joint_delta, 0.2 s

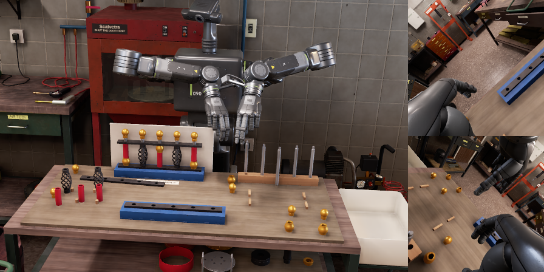R joints 109 13 -98 117 60 -76 91, 395 72 1083, 9 3 -100, 94 34 10, 50, tips 15 15 124, 24 80 125, 6 80 125, -10 40 66, -22 39 59. L joints 123 42 -115 105 77 -56 61, 533 149 1135, 8 -2 -100, -98 17 -9, 96, tips 15 12 123, 24 -106 124, 6 -106 125, -10 -40 66, -21 -39 60. Torso joints 342. Base. Camera 2189 118 1755, -93 -6 -35, -7 100 3

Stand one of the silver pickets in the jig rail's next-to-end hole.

R519403529472534455551497t500501500i500499500m500499500r500500500l500500499 L500500500500500500500499t500500500i500501500m500500500r500500499l500500500 B500500500
